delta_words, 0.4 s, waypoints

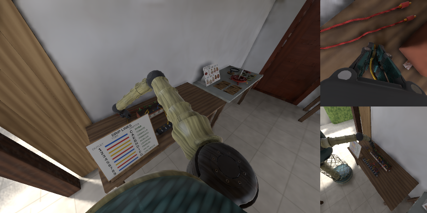R -334 831 782, 16 88 44, 94 1 -35, 12. Base. Head -45 42. Camera 860, 0 67 75, 100 0 0

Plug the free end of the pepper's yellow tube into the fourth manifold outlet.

R down 1 near 1 tipaway 0 close 12 B500500500 E500500
